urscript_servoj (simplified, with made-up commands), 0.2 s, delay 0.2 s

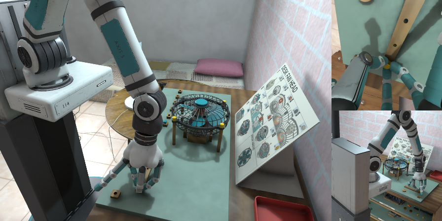R joints 10 31 121 -22 33 36, 472 -124 41, -8 -20 -98, 90 -44 1, 7, tips 0 -10 144, 111 -36 130, 7 10 145, -7 11 145, -109 -35 132. Torso joints 674. Base. Camera 731 -505 567, -35 78 -52, 91 41 0
servoj([0.1726, 0.5331, 2.1156, -0.3918, 0.5763, 0.6215])
rq_move(243)
set_thumb([0.000, -0.010, 0.144])
set_index([0.111, -0.036, 0.130])
set_middle([0.007, 0.010, 0.145])
set_ring([-0.007, 0.011, 0.145])
set_little([-0.109, -0.035, 0.132])
set_torso([0.674])
set_base([0.000, 0.000, 0.0000])

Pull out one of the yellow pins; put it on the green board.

servoj([0.1728, 0.5363, 2.1152, -0.3947, 0.5742, 0.6243])
rq_move(239)
set_thumb([0.000, -0.011, 0.144])
set_middle([0.008, 0.011, 0.145])
set_ring([-0.008, 0.012, 0.145])
set_little([-0.110, -0.035, 0.132])
set_base([0.000, 0.000, -0.0001])
